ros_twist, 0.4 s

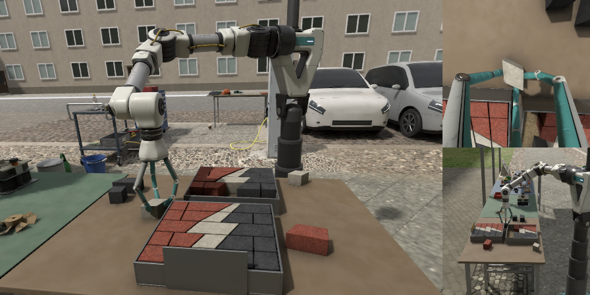R 342 -664 40, 0 0 -100, -64 77 0, 41, tips 0 -38 199, 19 12 199, -18 10 199. Base. Camera 1026 -657 404, -92 26 -28, 28 96 -2

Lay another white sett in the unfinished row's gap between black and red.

twist: {linear: {x: -0.001, y: 0.001, z: 0.070}, angular: {x: 0.00, y: 0.00, z: 0.00}}
gripper: {position: 0.026}
thumb: {thumb_x: 0.000, thumb_y: 0.000, thumb_z: 0.000}
index: {index_x: 0.002, index_y: -0.003, index_z: 0.000}
middle: {middle_x: 0.001, middle_y: 0.002, middle_z: 0.001}
cmd_vel: {linear: {x: 0.000, y: 0.000}, angular: {z: 0.000}}
